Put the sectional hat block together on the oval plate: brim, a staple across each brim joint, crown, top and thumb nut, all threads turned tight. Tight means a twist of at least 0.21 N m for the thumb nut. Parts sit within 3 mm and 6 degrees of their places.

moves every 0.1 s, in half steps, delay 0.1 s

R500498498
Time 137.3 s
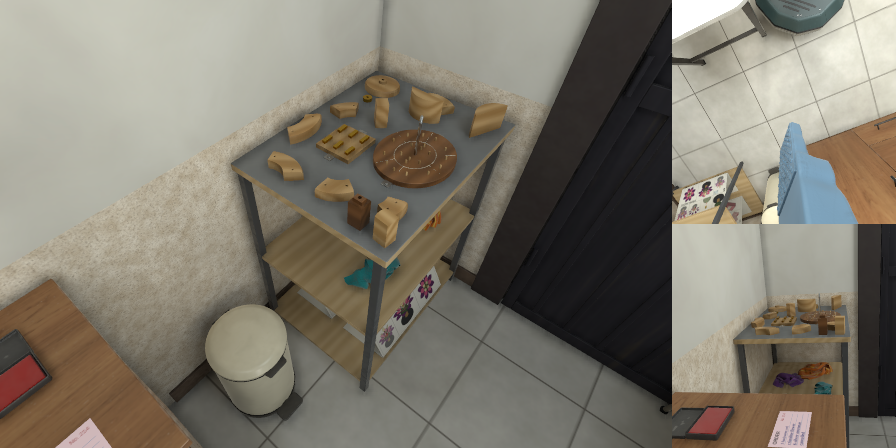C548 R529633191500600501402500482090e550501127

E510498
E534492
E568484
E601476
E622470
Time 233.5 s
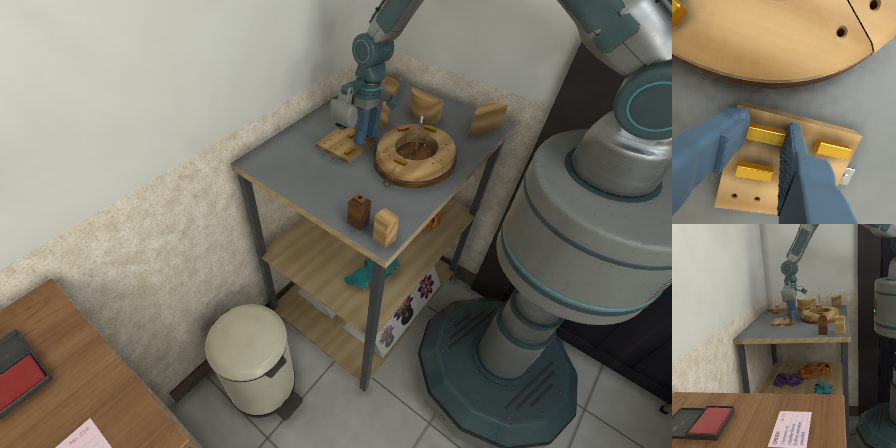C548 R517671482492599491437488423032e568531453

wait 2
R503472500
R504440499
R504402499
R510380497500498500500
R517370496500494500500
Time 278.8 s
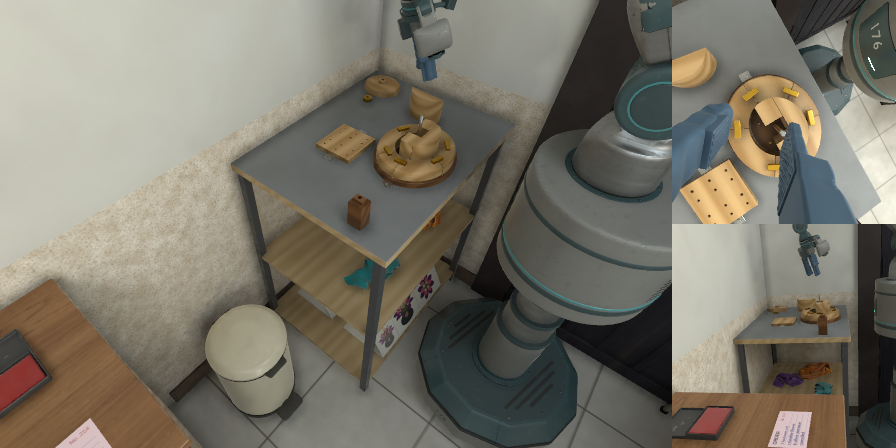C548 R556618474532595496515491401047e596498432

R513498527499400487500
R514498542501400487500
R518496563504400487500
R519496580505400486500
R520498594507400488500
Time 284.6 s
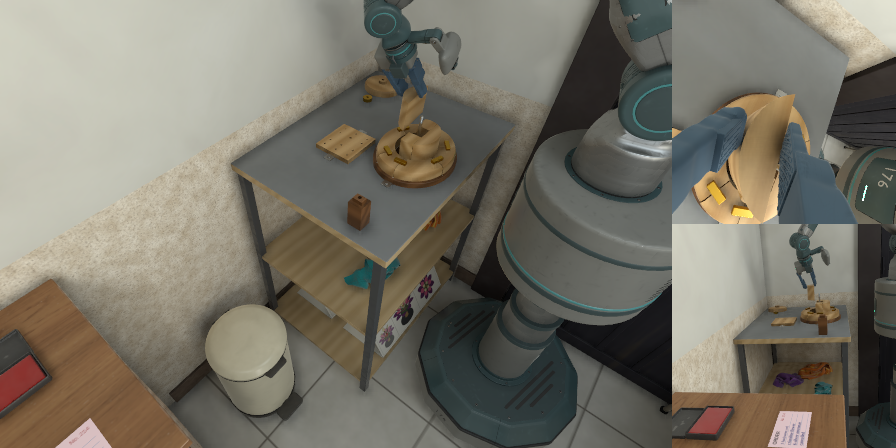C548 R553631478546585526579473445035e581506432

R503500492
R503496501501502502500
hold
R503498501
R504506500499500498500
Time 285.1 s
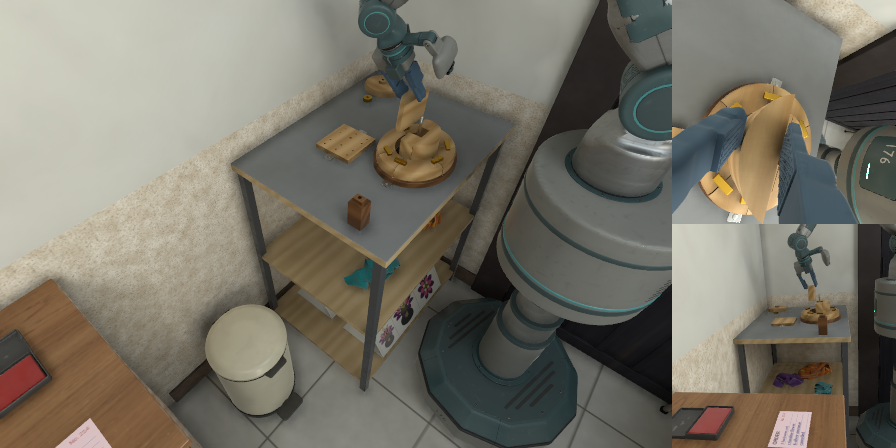C548 R552632476548585522575473440035e579507432

R504514500496500497500
R503526498
R505536497
R507542496
R505540497
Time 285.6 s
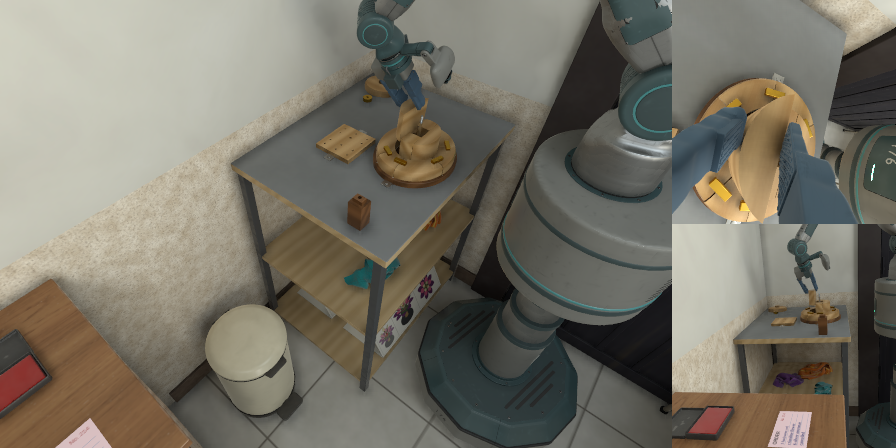C548 R553638476549585520575471440035e576511434

R505532497
R504522498
R505512502
R507508505
R507508505
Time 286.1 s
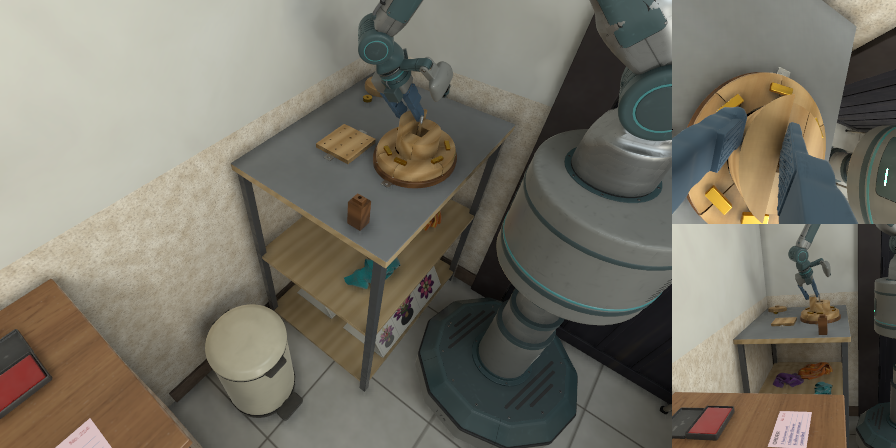C548 R553646476549585520575471440035e572515436

R506508503502500499500
R500508496507500496500
R493508492512500493500
R493510492510500493500
R498510496
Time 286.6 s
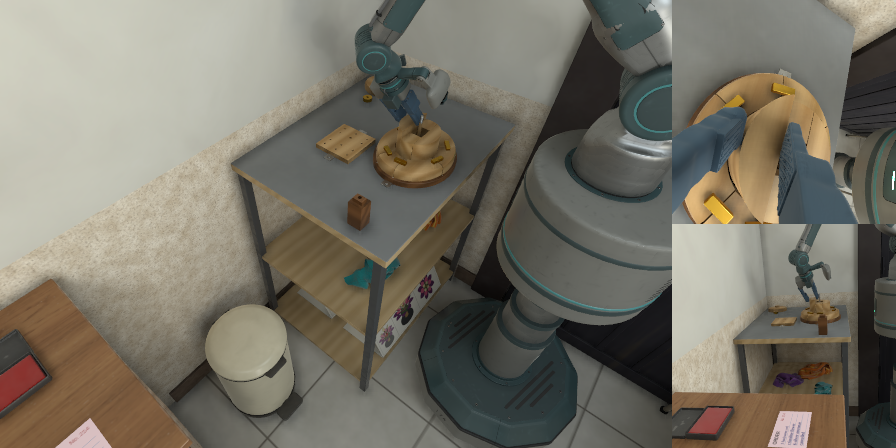C548 R553649475552582524574472438035e569517436

R503510501
R504510500
R504512498
R504512498
hold
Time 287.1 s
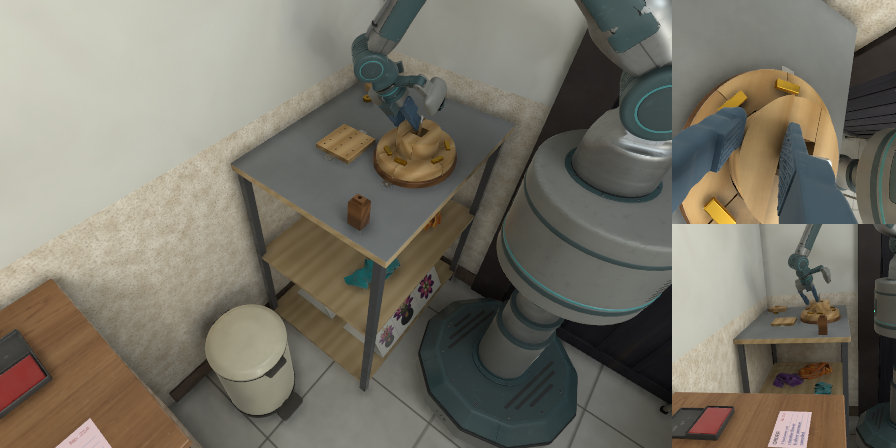C548 R553652475553581525573471438035e567520436

hold
R503498501499500503510
R503498501500500500508
hold
R502496499
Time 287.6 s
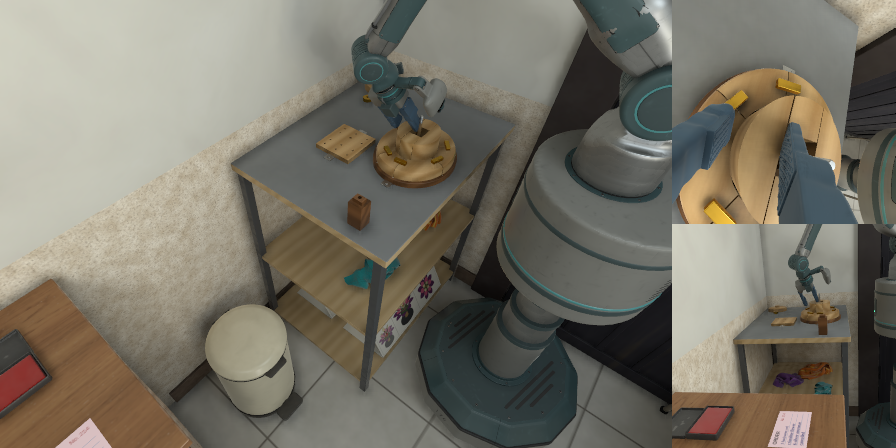C548 R553653475553581525573471438043e566521436

R502496499
hold
hold
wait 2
R502466499
R501434497499500503500
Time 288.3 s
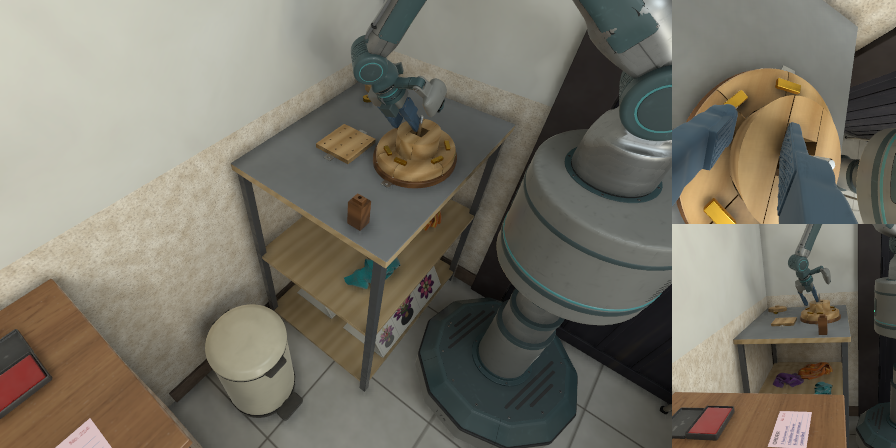C548 R553652475553581525573471438043e566521436

R496408484493500513500
R487406468486502525492
R472428449480504538500
R461460430477504544500
R450484409479504539500
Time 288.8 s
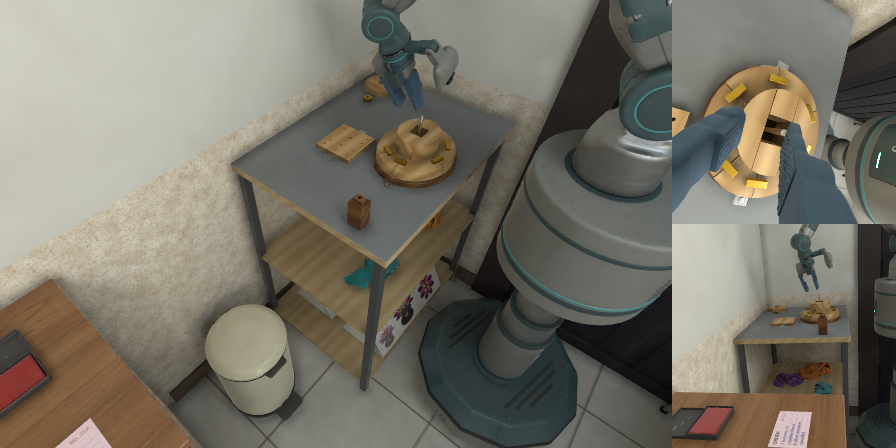C548 R549633469539591518577479440035e582505429

R442496390484504530500
R439500379486506522500
R439500379489506515500
R441500382491506511500
R441502382492504509500
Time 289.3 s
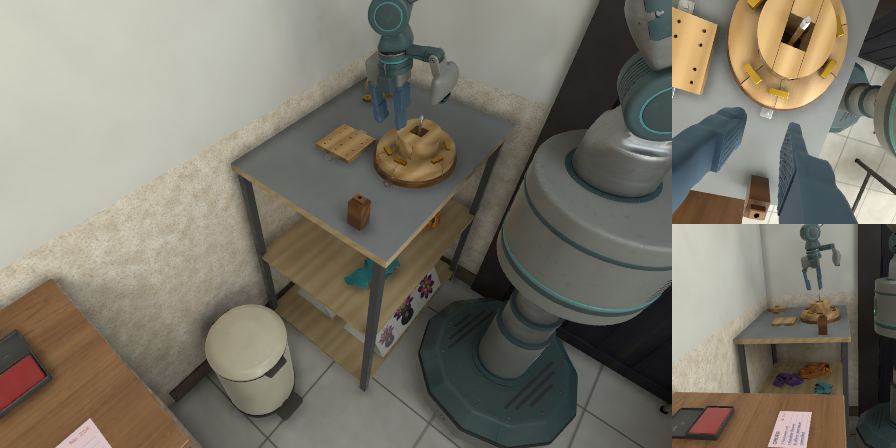C548 R535631442515599504578490439035e587499419

R443502380489504506500
R445508383487504503500
R454538399486506501500
R465572421484504500500
R479586452486502499500
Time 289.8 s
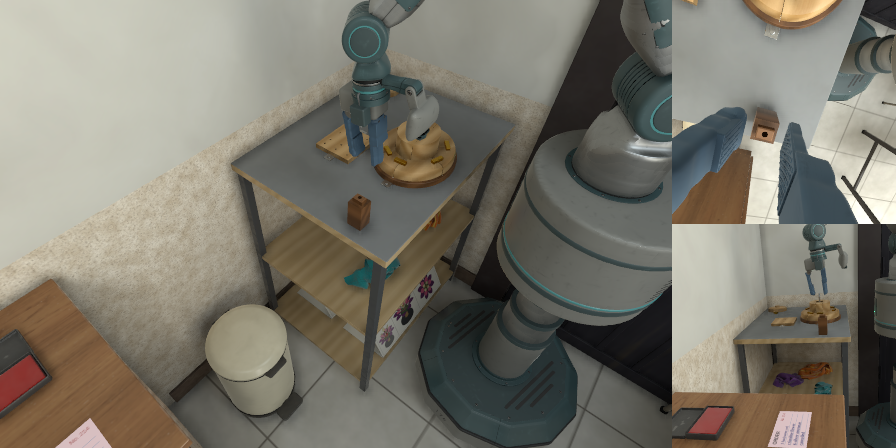C548 R520634413511599496576488436035e579503409

R494576479
R502544493
hold
hold
hold
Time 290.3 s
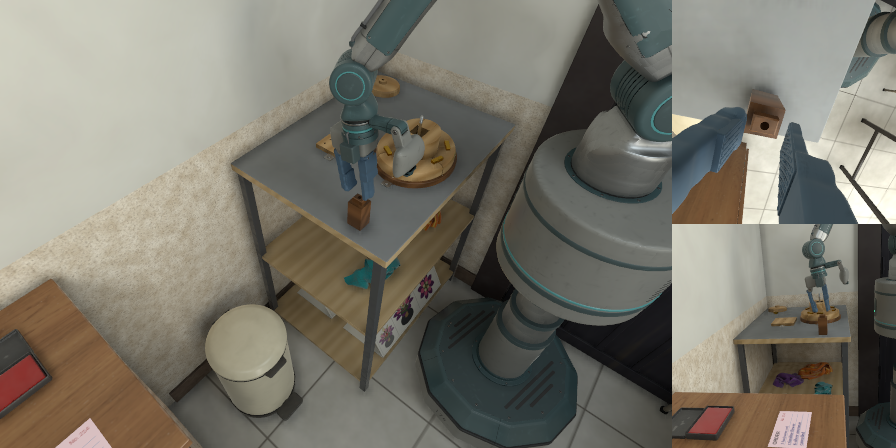C548 R517649407512599490576484437035e568511408

R501514502
R501528502
R501532502
R501524502
R501514502500502503500
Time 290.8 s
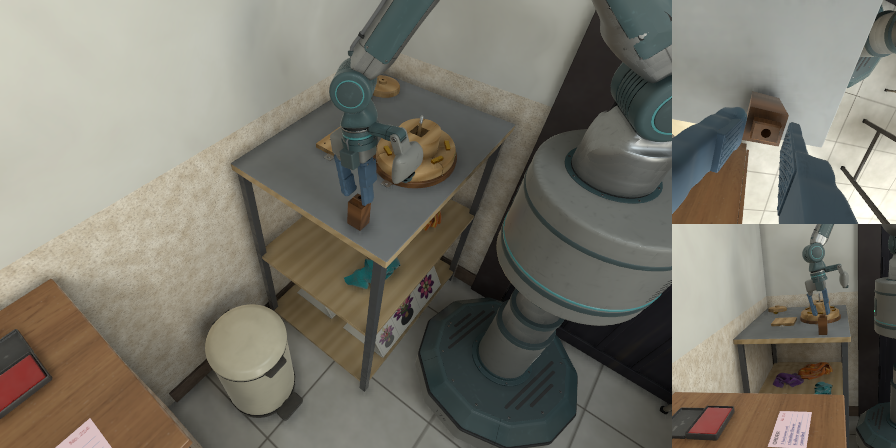C548 R517654407512599489576484437035e565514409

hold
R503498500500500500500
R502496499500500500480
hold
hold
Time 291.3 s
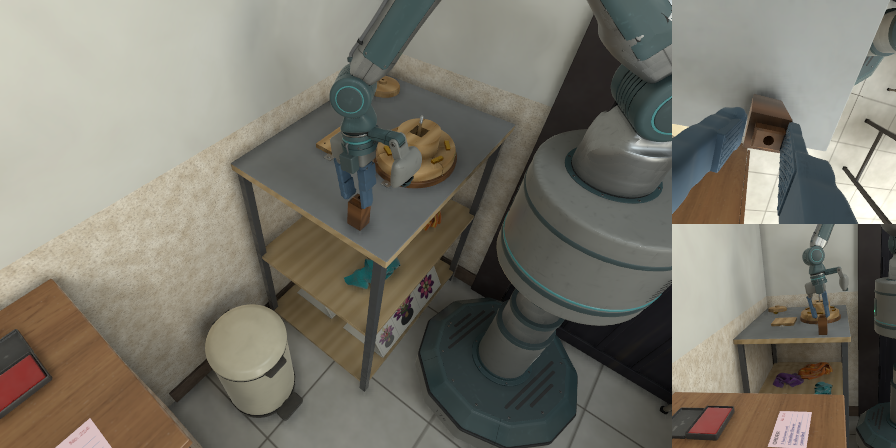C548 R516656407512599489575484436035e564515409

hold
hold
hold
R503470500
R504440502
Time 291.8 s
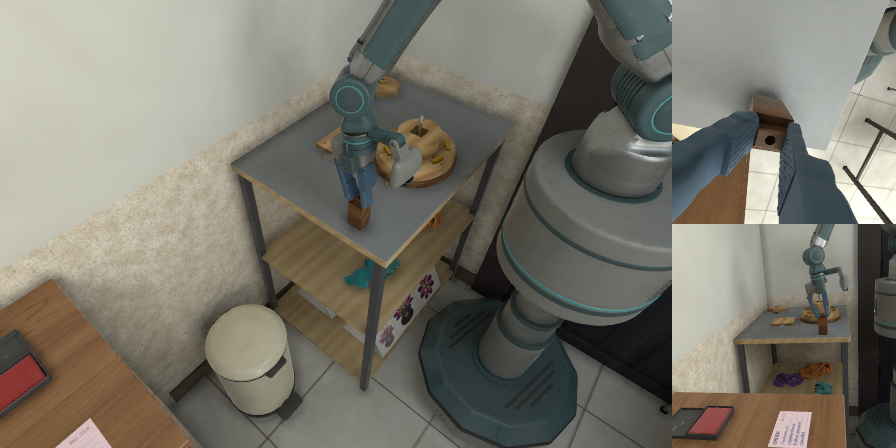C548 R516656407512599489575484436025e564515409

R508404509500506500500
R515388521500516500500
R525384539500530500500
R537394558500544500500
R548416577500558497500
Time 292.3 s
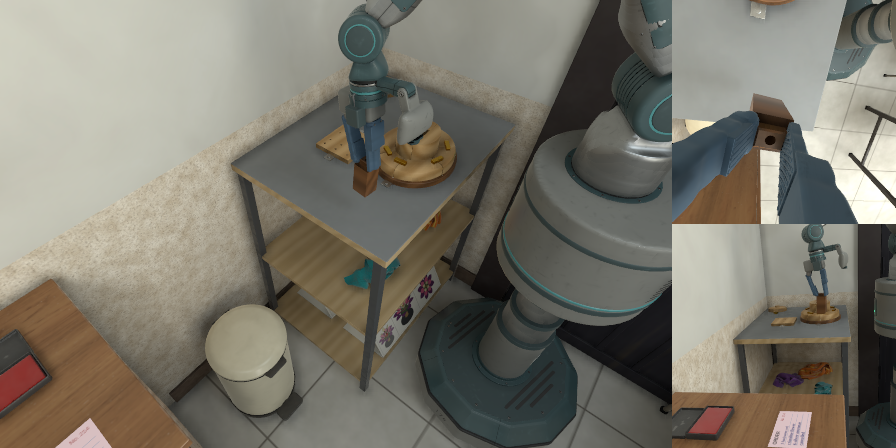C548 R520631413509599487565485425025e579502410

R557436592500570497500
R563462602501578498500
R566478605500580500500
R566490607500582500500
R567496611502582498500
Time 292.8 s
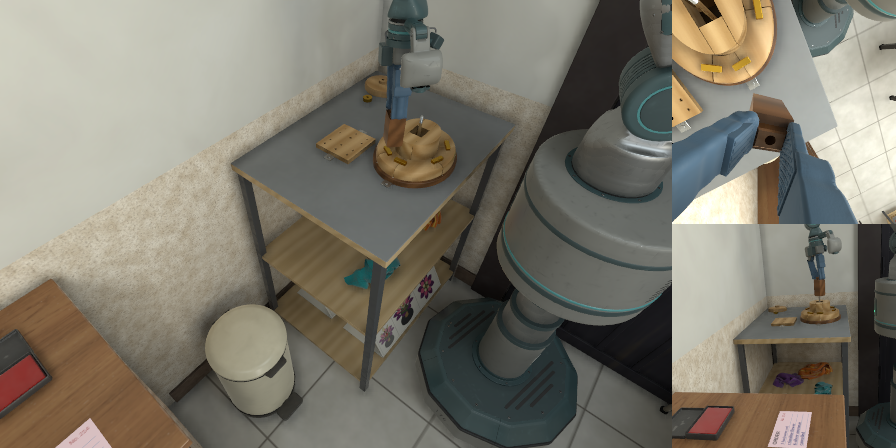C548 R535619438499598483506483402025e599493418

R567500610502582498500
R565502605502580498500
R556502592502568499500
R543502568502550499500
R523502537503528498500
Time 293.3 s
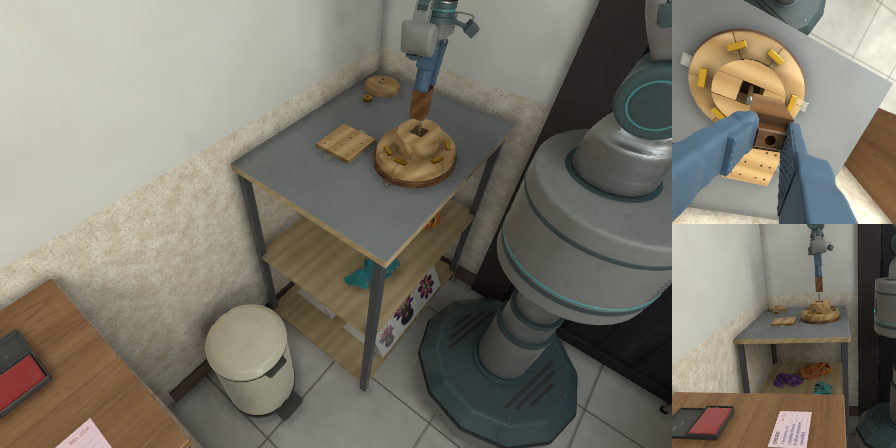C548 R550619464489598486443482420025e609491426

hold
R500500500
hold
hold
hold
R502502499498500504500
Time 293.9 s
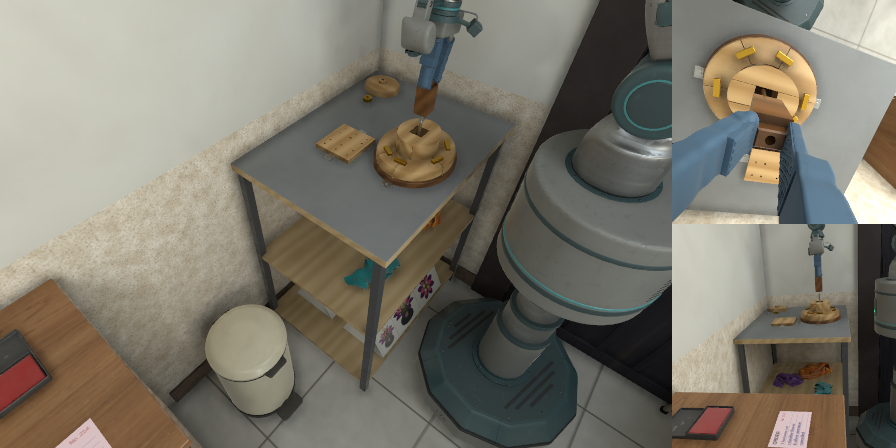C548 R552620467489599488437484424025e610491428

R502508499497502505500
R502518499
R503526497
R503540497
R504548499501500502500
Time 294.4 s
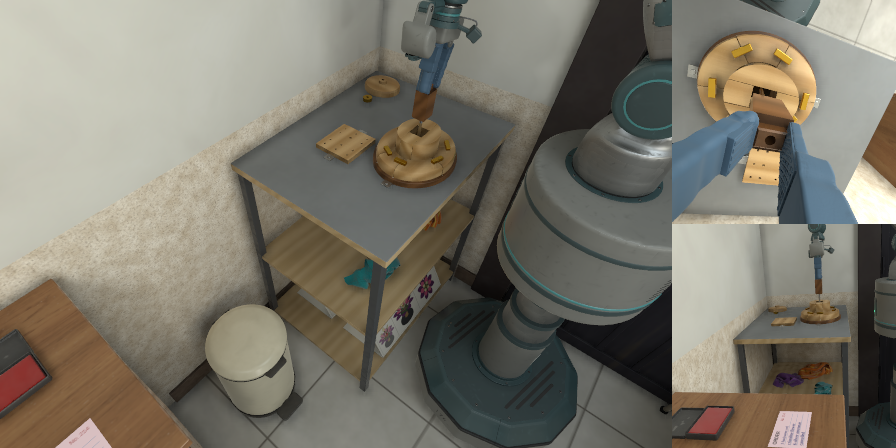C548 R552623467487598486437481425025e608492430

R503548500
R502542499
R502544499
R503550497
R503554497
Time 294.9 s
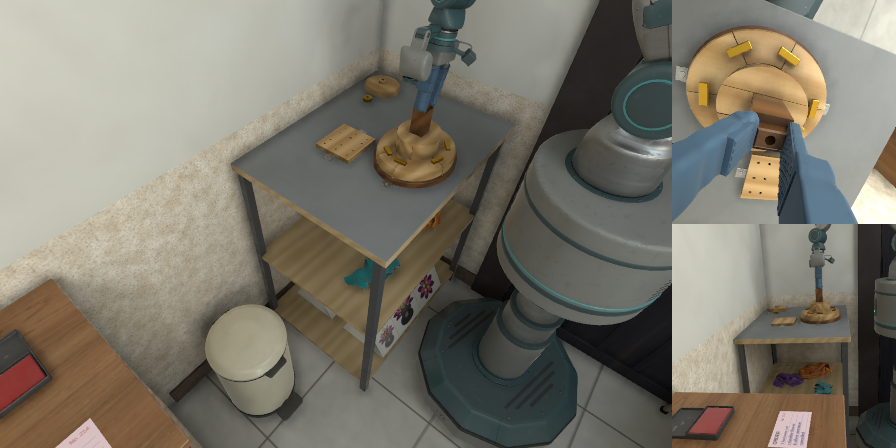C548 R552635467486598487437481425025e602497436

R502552499
R502546499
R502538499
R502526499
R503518500
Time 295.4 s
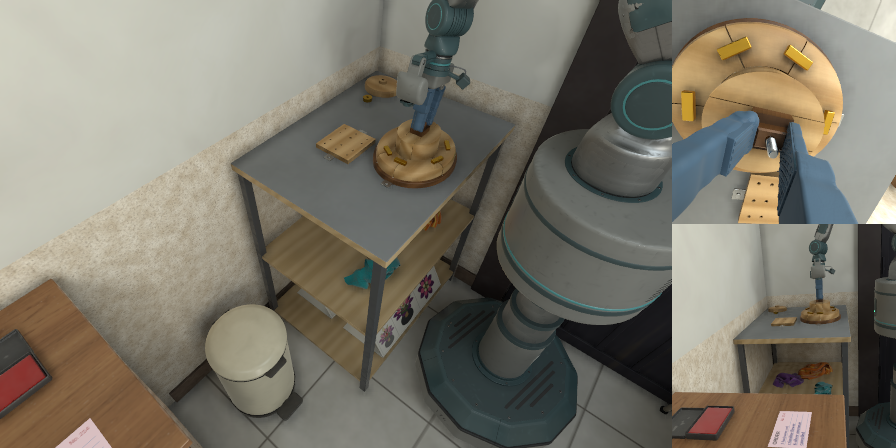C548 R552649467487598487437481425025e594503443

hold
hold
hold
R502498499500500500510
R502498499500500500508
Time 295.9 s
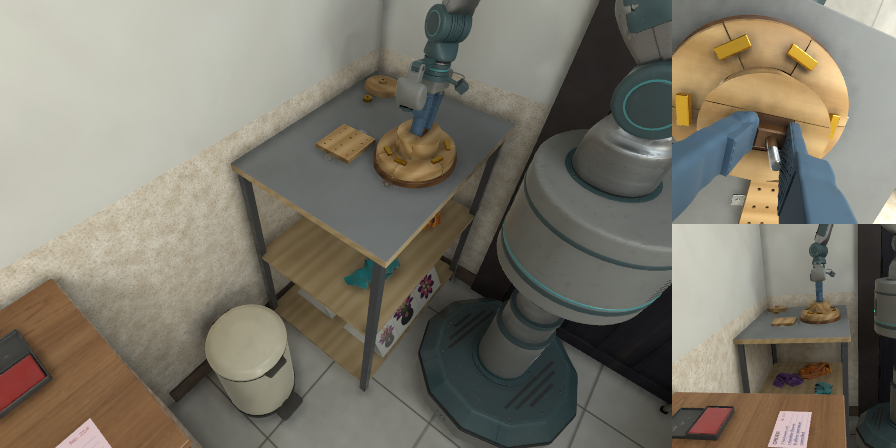C548 R552652467486598487437481425025e593505445

hold
R503502500
hold
hold
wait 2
R500470500
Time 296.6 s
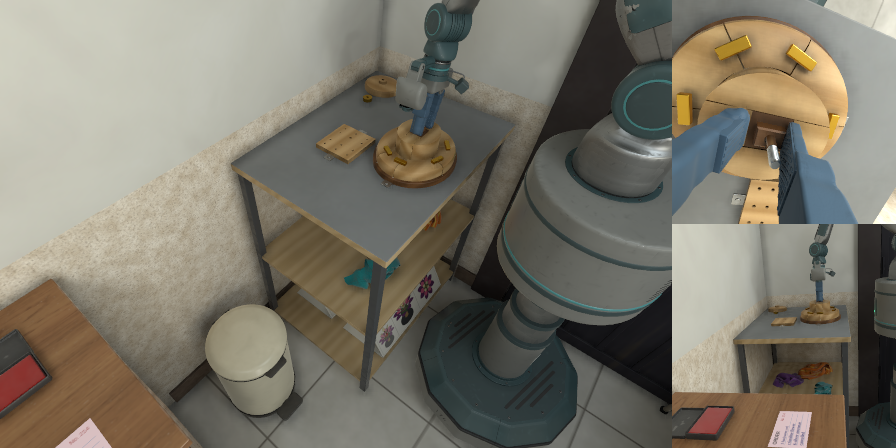C548 R552651467487598487437482425033e593504444

R500434500
R502396499
R501380502
R498378525
R493392555
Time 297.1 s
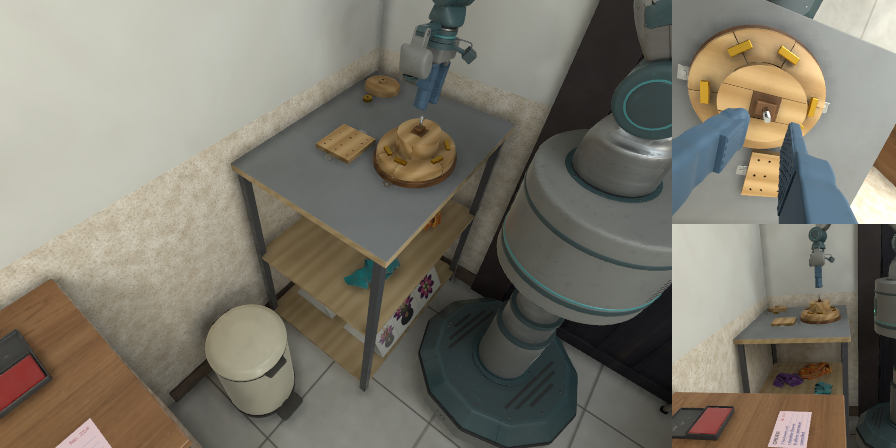C548 R552630467486598487437481425033e603496435

R487424591
R484458615
R481484627499498498500
R481496630
R479500629
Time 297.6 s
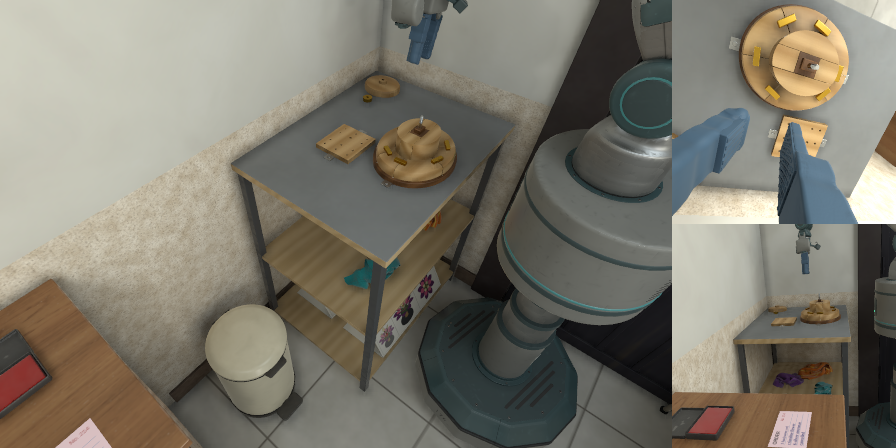C548 R548617490487598486437481425033e605497440

R480500627
R480500627
R478502629503500500500
R478514629
R479530623
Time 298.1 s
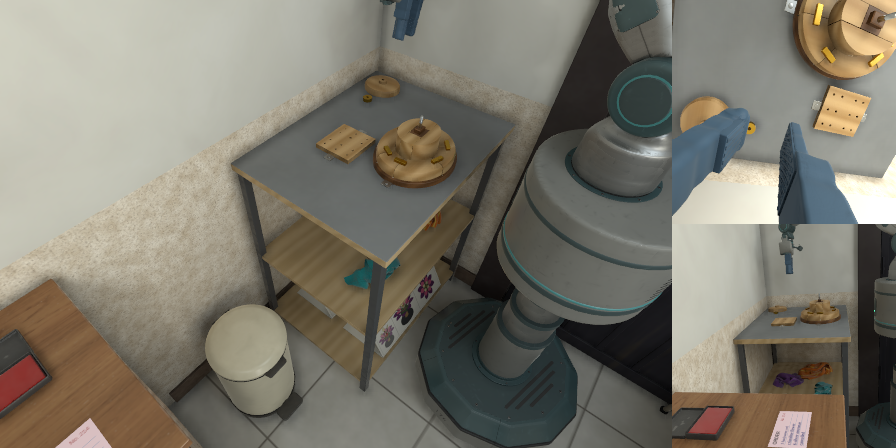C548 R542617527487598486437481424033e598513461

R480554612502500499500
R482576599
R486598581
R488612561
R491620540
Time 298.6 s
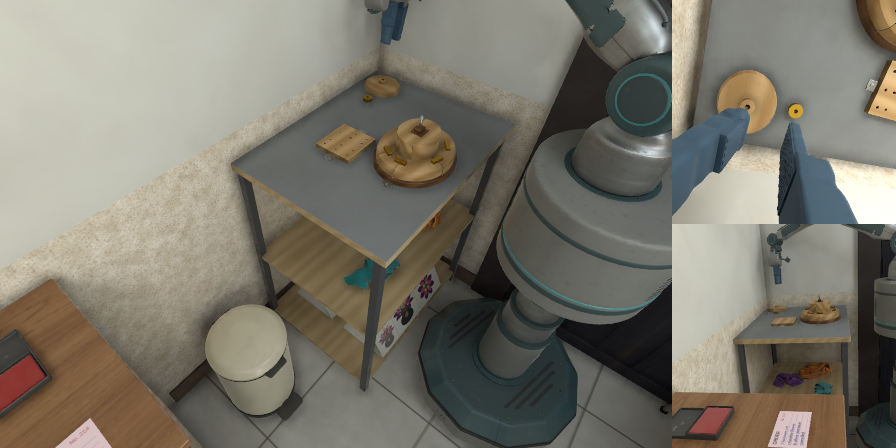C548 R538635553489598485437482424033e591542482

R493622526
R497608513
R498588504
R499548498
hold
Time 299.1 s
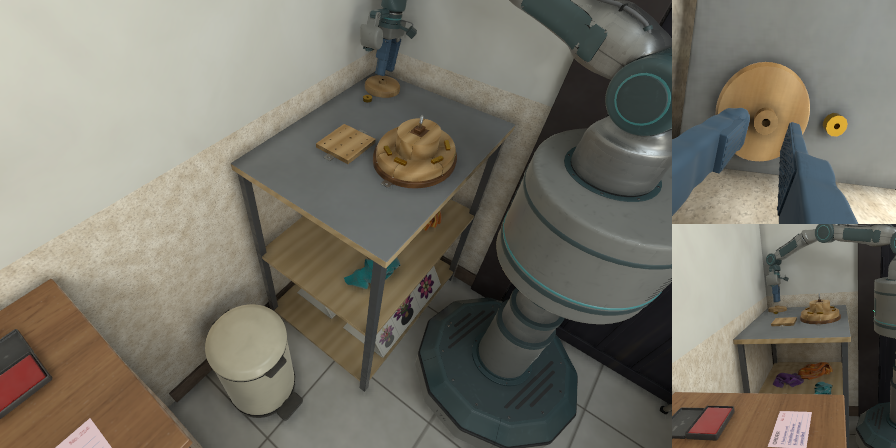C548 R536662559488598486437482424033e588565489

hold
R502496496
R502500496
R500512497
R502524499
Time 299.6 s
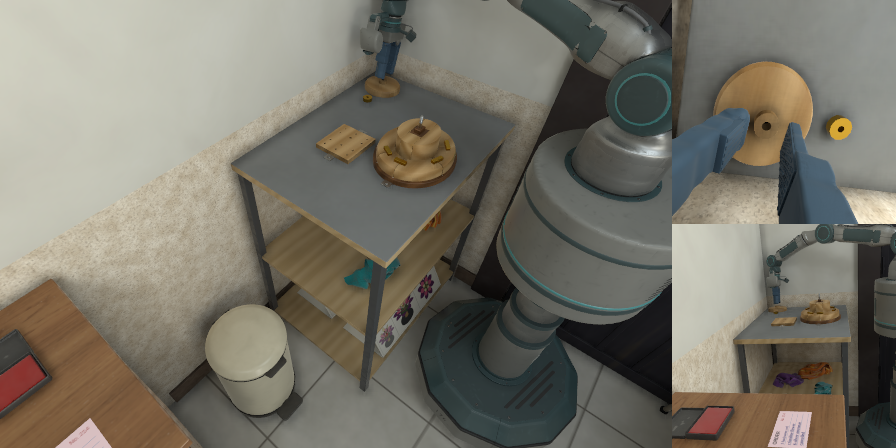C548 R536663559488598487437482424033e588566490

R503530497
R504524499503500500500
R503512497
hold
hold
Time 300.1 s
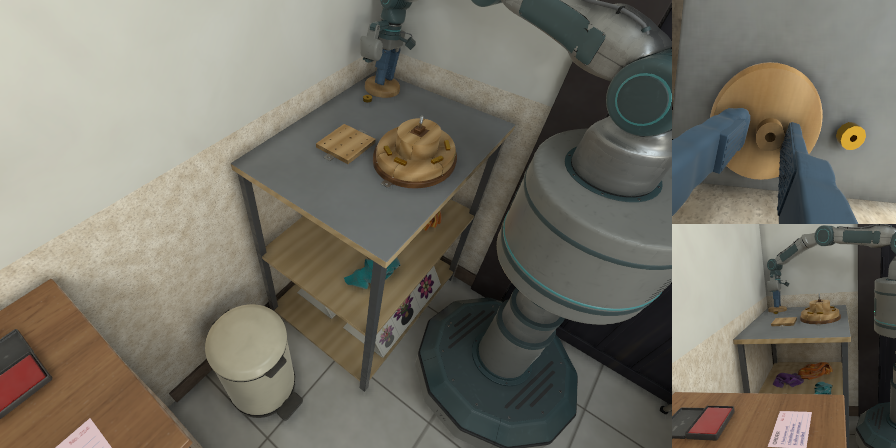C548 R537668560488599488437483424032e588570490

R502502496498500501481
hold
hold
hold
R500500497500500500500
hold
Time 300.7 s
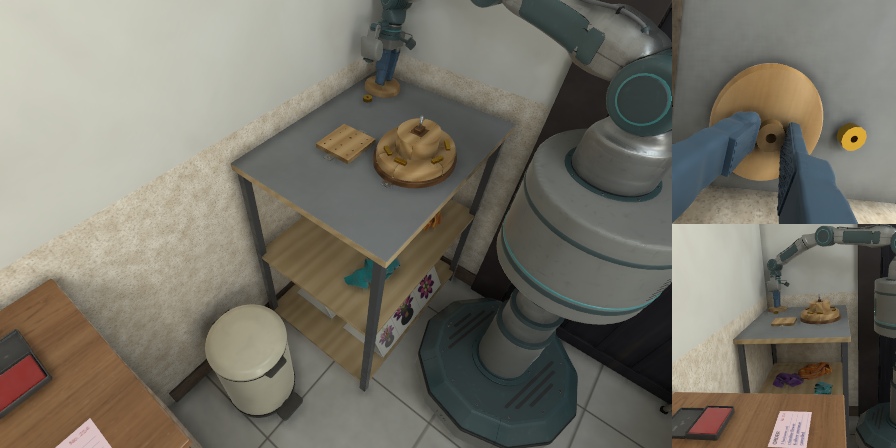C548 R537669560488598487437482424023e588570490

hold
hold
R501474494
R501444494
R501406486502494499500
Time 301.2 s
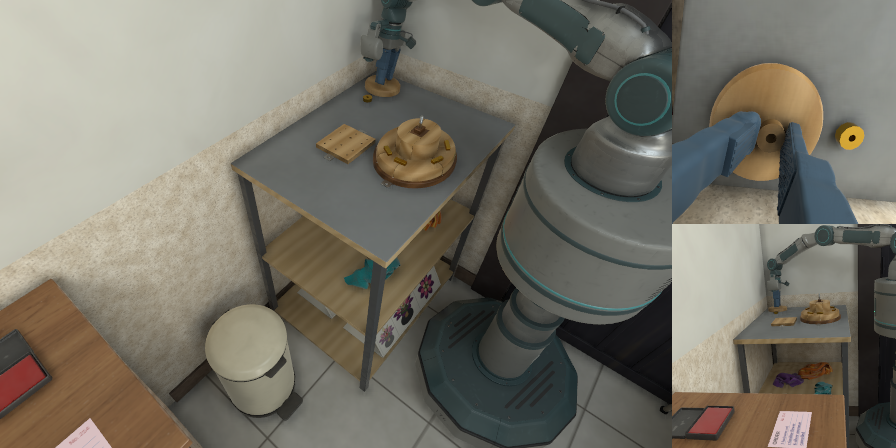C548 R537666560488598487437482424023e588569490

R507386471500488500500
R512382450500478500500
R516392431499468498500
R520412409499456498500
R524428395499450498500
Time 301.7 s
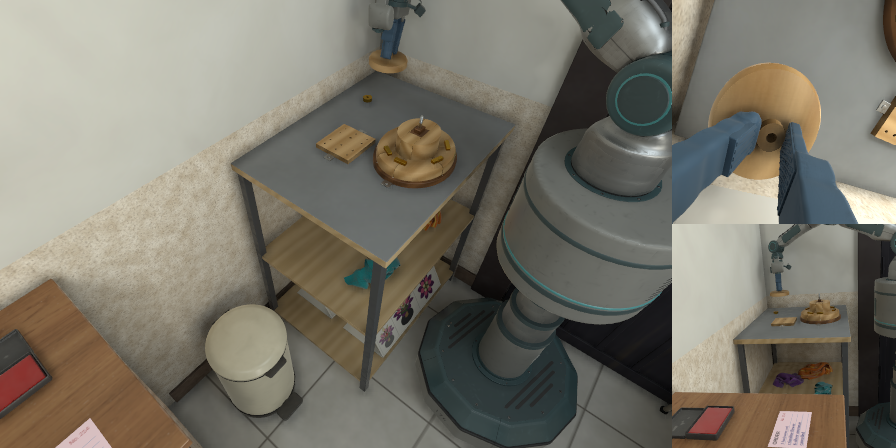C548 R539640548490599486452483414023e590544482

R526446383497444499500
R526462377497442499500
R527478375498440499500
R529486374500438498500
R528492373498438498500
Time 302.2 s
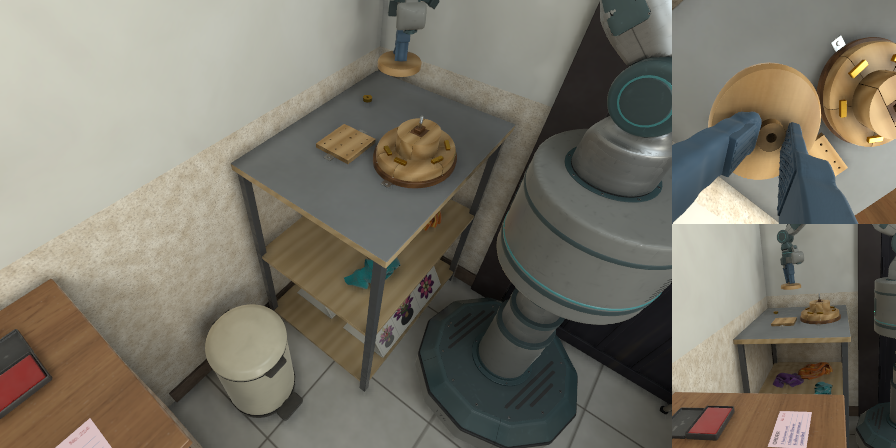C548 R545630522498599484494483402023e593518465

R528496372498438498500
R530498373498438498500
R530500375498438499500
R529502378498440499500
R527504382498442499500
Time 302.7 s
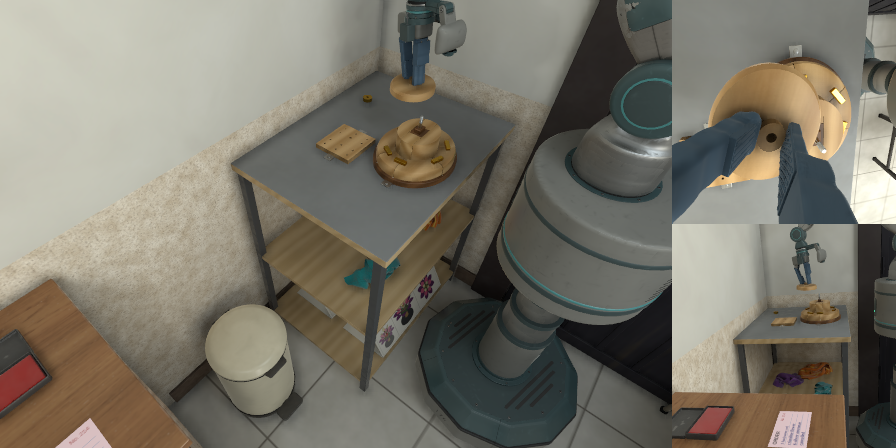C548 R553630486508599486551484416023e596504446

R523508401498452499500
R518512425500464500500
R510508462500480500500
R504500486
hold
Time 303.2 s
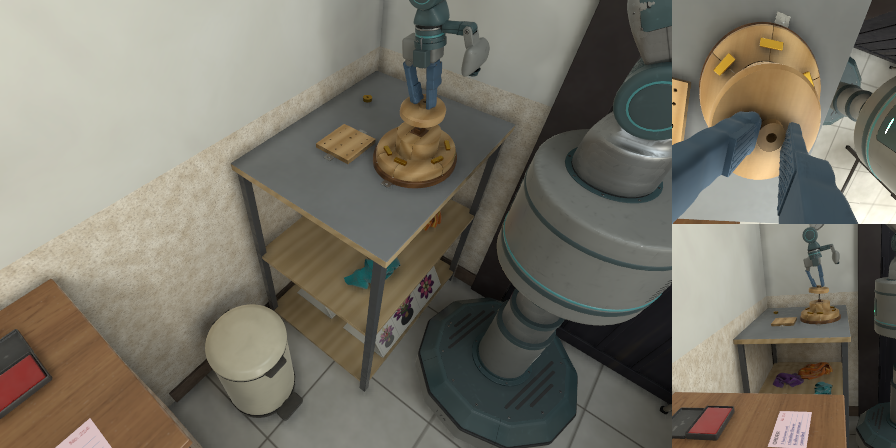C548 R557633467513599490576484437023e597498434

R503498500
hold
hold
R503496500495502497500
R503496500489502493500
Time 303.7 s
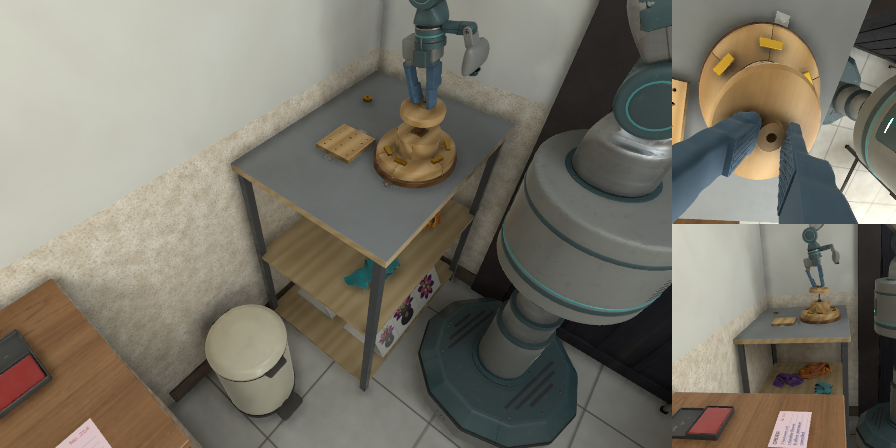C548 R557633467513599489576483437023e597498435

R501500502491502495500
R502504499
R503512497
R503522497
R503530500
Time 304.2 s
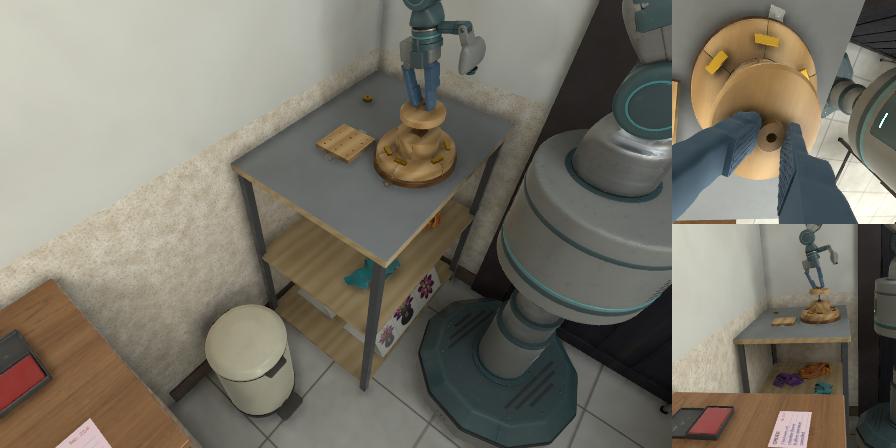C548 R557635467516597484574477437023e595500437

R501534502
R502530499
R503528497
R503524500
R503522500
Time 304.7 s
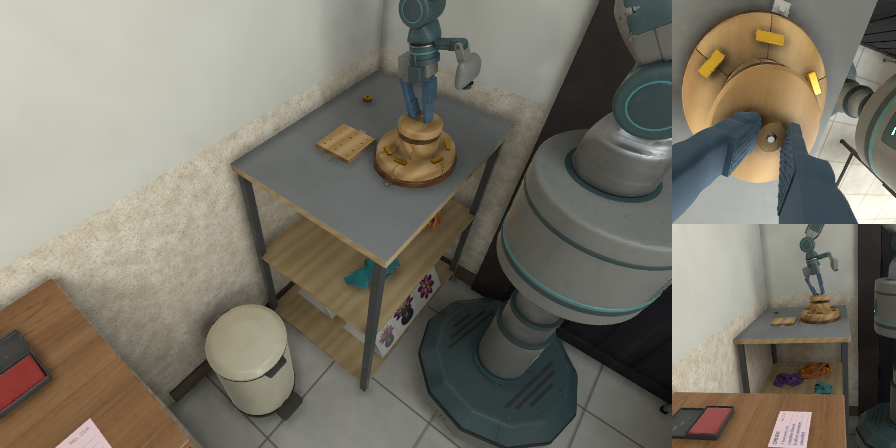C548 R557644467516597484574477437023e590504441

R503512500
hold
hold
R503498500500500500510
R504498499500500500508
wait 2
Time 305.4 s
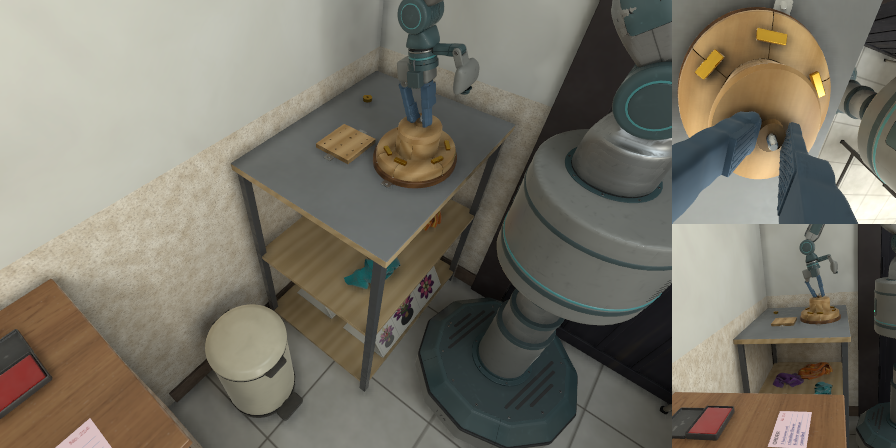C548 R557646467516597484574477437023e589506443

R500500500
hold
hold
hold
R502470499
R502438499
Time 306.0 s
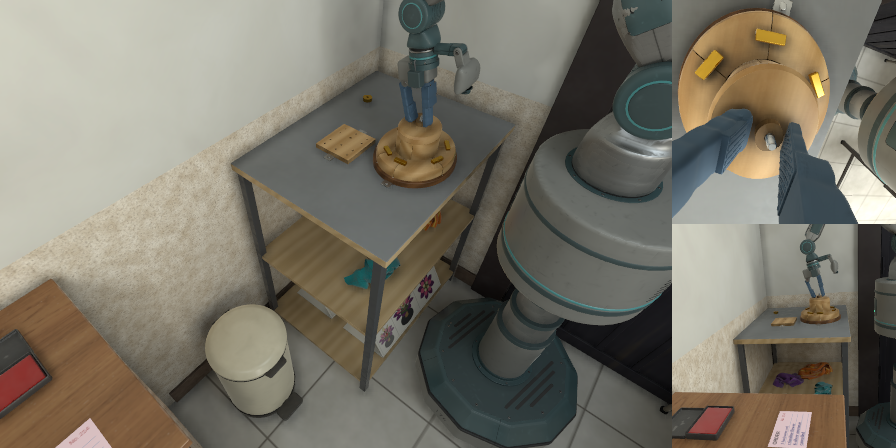C548 R557646467516597484574477437030e589506442

R501404504
R497390515501498502507
R484402550
R470426584503496503500
R462454608503494503500
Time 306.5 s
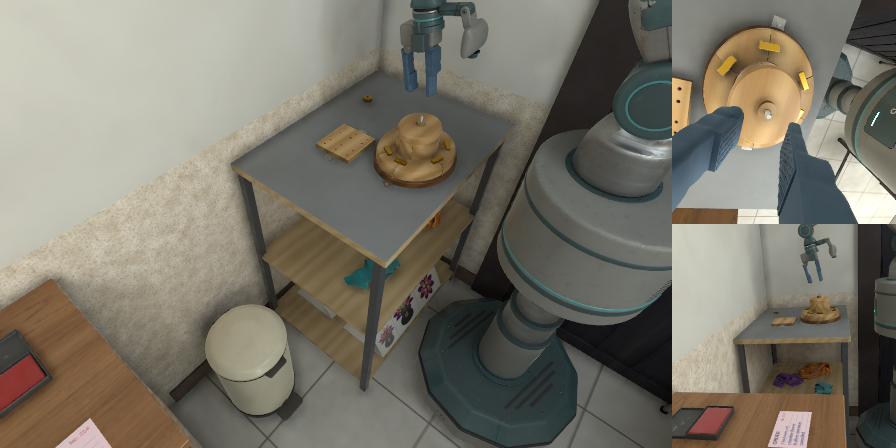C548 R555624471515598485575479437038e599498435

R458470616505492503500
R457484617507492505500
R457492618506492505500
R458504618506492505500
R459516618506494505500
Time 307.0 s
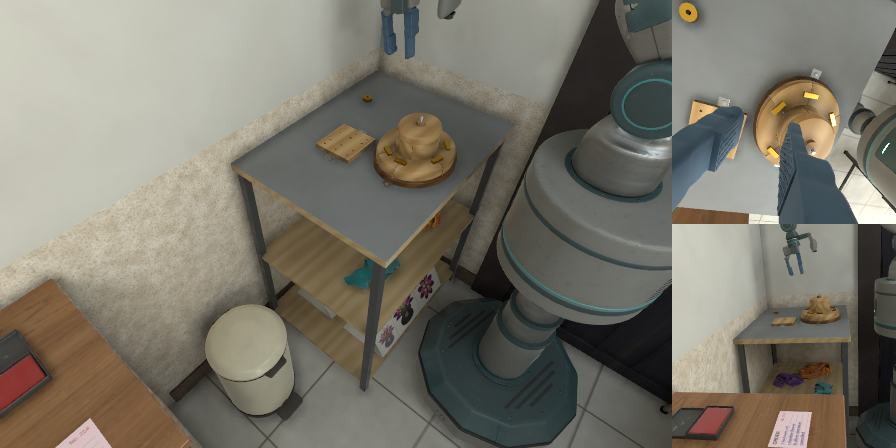C548 R545616498513598489579483441038e593506448

R460536614507494507500
R463554605506494505500
R467576590506494506500
R471592576504496507500
R479608559503496505500
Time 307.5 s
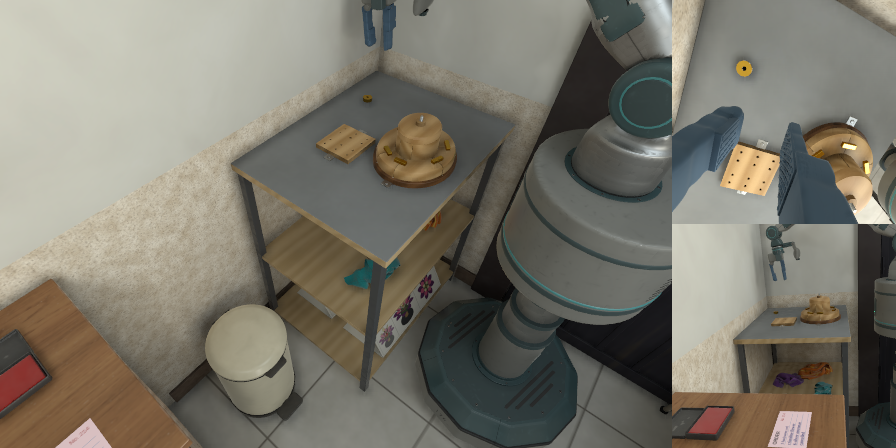C548 R534627529509599493583488445038e584526465

R484616546505496504500
R490624530
R494620518
R498606508
R499584503
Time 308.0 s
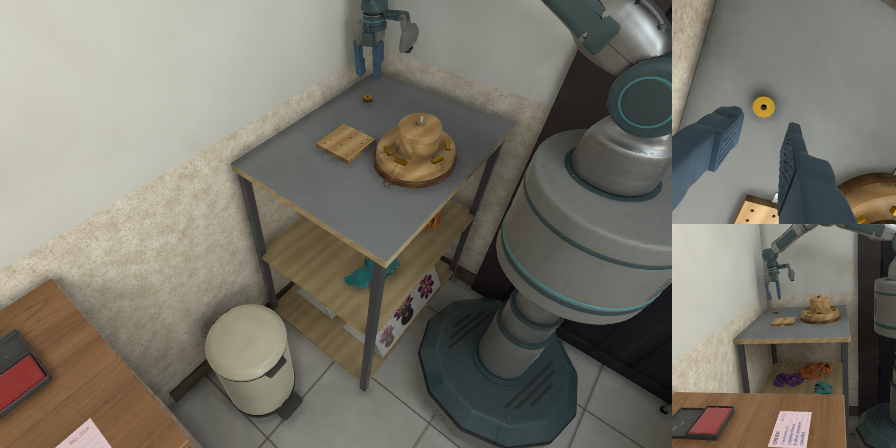C548 R530656540507600495585491447038e578548476

R502546499
R501516497
hold
hold
R502512499
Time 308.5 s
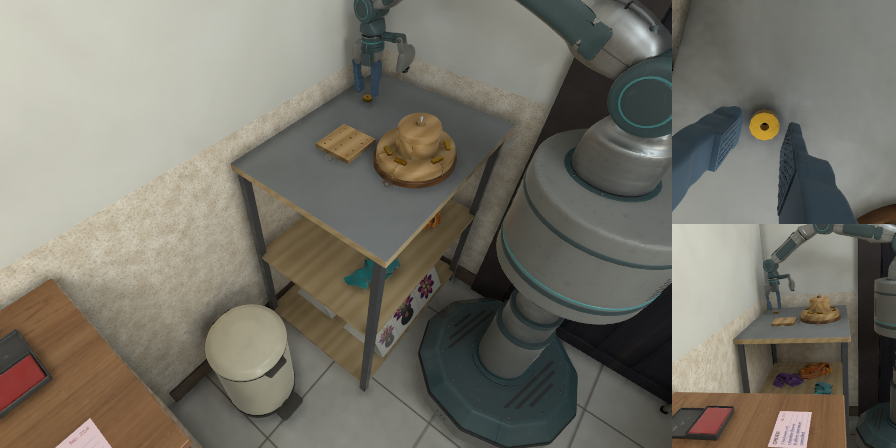C548 R530668540507600496585492447038e576555478

R500526500
R500532500
R497526499501500502500
R499514498
hold
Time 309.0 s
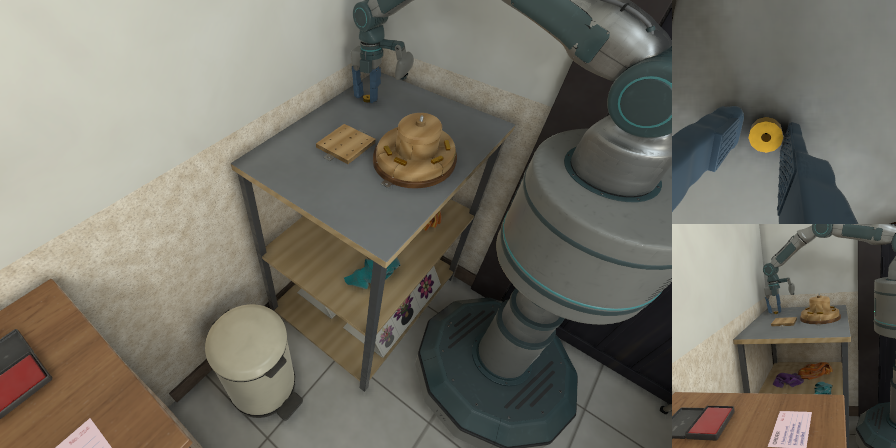C548 R529673541507600496585492447038e576560479

hold
R502496499500500500480
hold
hold
hold
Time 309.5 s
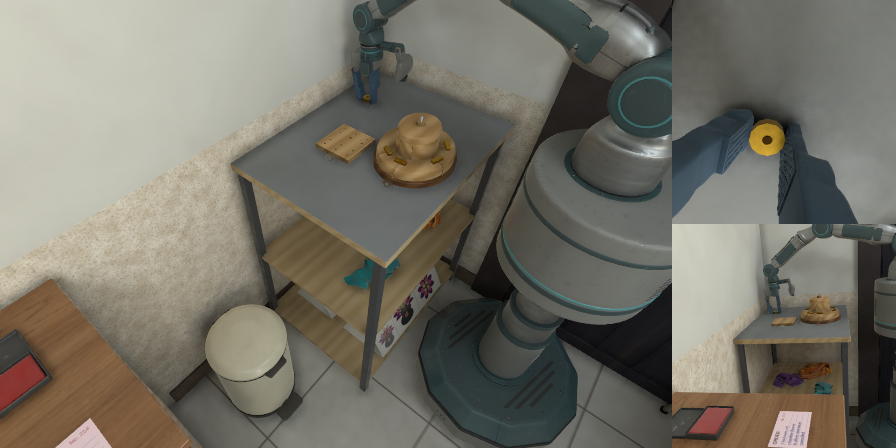C548 R529674541507600496585492447028e575560479

hold
hold
R503474498
R502448496500498500500
R504414491500494500500
R509396480500490500500
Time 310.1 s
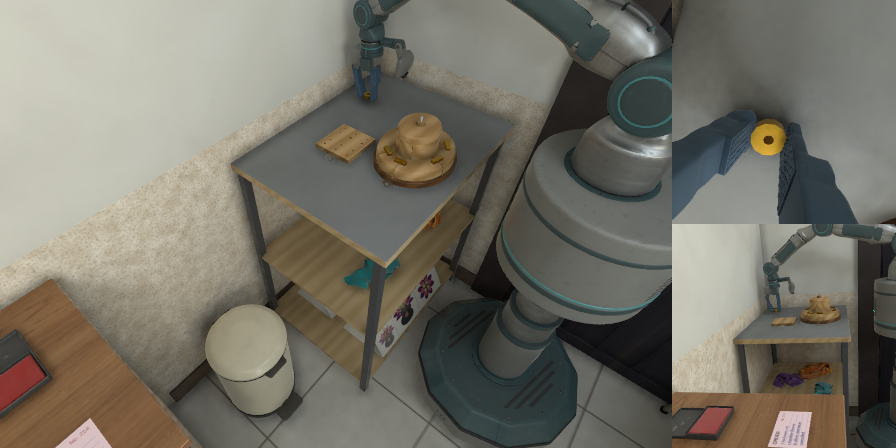C548 R529670541506600496585493448027e576556479

R516388465500482500500
R523396448500472500500
R530412428499460498500
R536428414499450498500
R541450400497444499500
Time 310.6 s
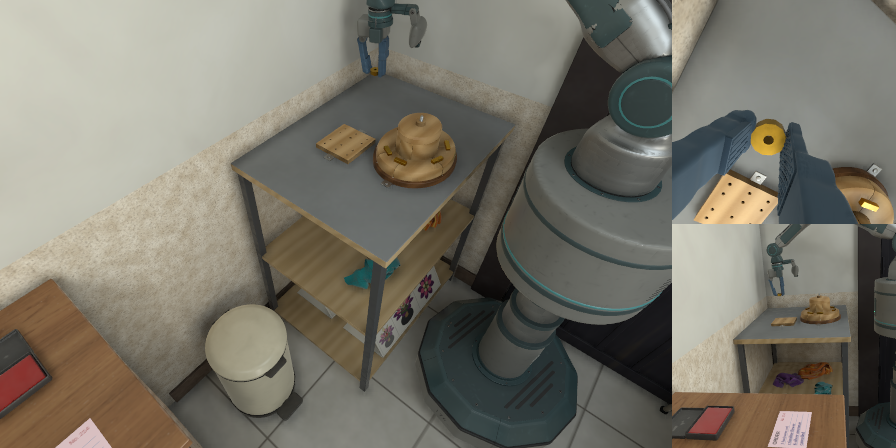C548 R533647532506600498592493462027e582531468

R544466394498440499500
R545482391500438498500
R544490388500438498500
R547496388498438498500
R546498391498438500500
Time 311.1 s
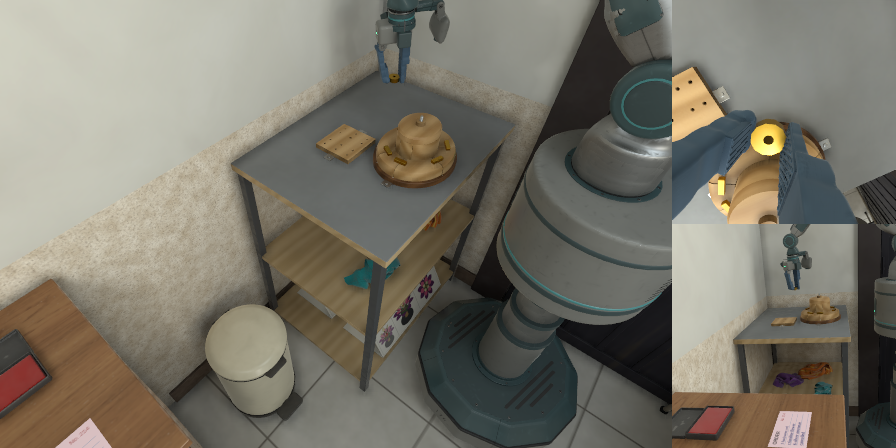C548 R544637503508600503598492518027e589510451

R545498392498438499500
R544498397500442500500
R537500413500450500500
R529502434498462499500
R515500465499480499500
